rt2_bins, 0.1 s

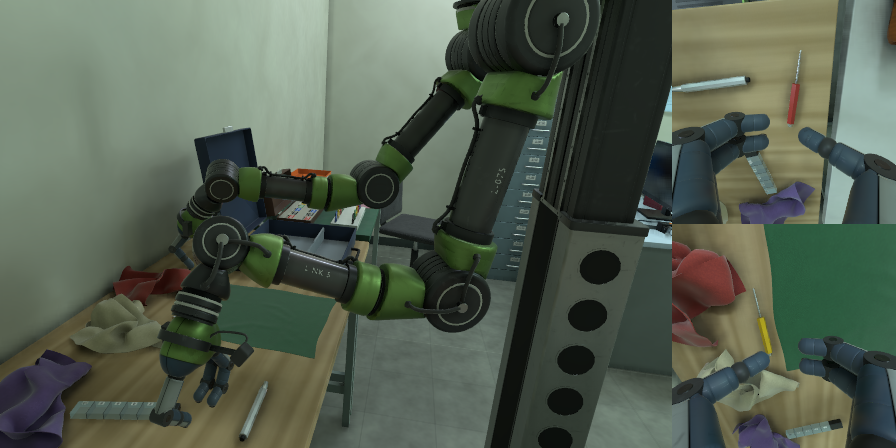R 681 3 927, 0 0 -100, -100 5 0, 28, tips 0 -23 129, 12 22 130, -12 22 130. L 474 414 916, 1 0 -100, 17 99 0, 28, tips 0 23 130, 12 -22 130, -12 -22 130. Base. Camera 219 847 1356, 15 -94 -31, -98 -18 5

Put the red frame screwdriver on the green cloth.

0 133 130 121 128 128 129 198 128 128 128 128 128 128 128 128 128 129 130 122 128 128 128 198 128 128 128 128 128 128 128 128 128 128 128 128
